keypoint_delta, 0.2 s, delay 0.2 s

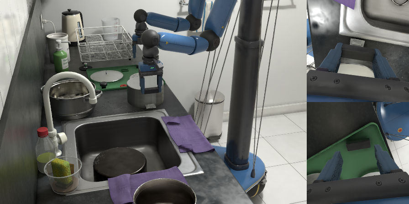R -73 654 2001, 0 100 0, 100 0 -9, 70. L -16 628 1455, 0 100 0, -97 0 -24, 63. Base. Camera 1630, 0 43 90, 100 1 0

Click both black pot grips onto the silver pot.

R500519498494500501504500500 L500500500510500502490500497 B500500500
